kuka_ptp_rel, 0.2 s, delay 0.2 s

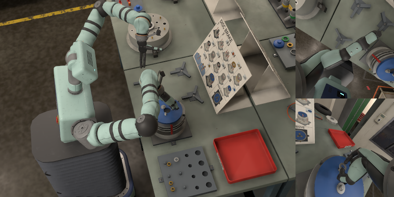R joints 126 55 -93 116 -139 125 -77, 497 -130 1033, 19 10 -98, 49 -87 0, 9, tips 14 24 90, 15 53 92, 5 38 54. L joints 113 78 -74 109 -71 100 -69, 419 112 1112, -21 -89 -41, 9 -44 89, 71, tips 101 -4 42, 19 -89 104, 4 -85 108. Torso joints 181. Base. Camera 246 -1158 2545, 8 59 -80, 97 -23 -7

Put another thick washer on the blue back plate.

R: PTP_REL {A1 -0.07, A2 0.21, A3 -0.04, A4 0.18, A5 -0.05, A6 -0.08, A7 0.04}
R: GRIP(0.0)
L: GRIP(71.5)
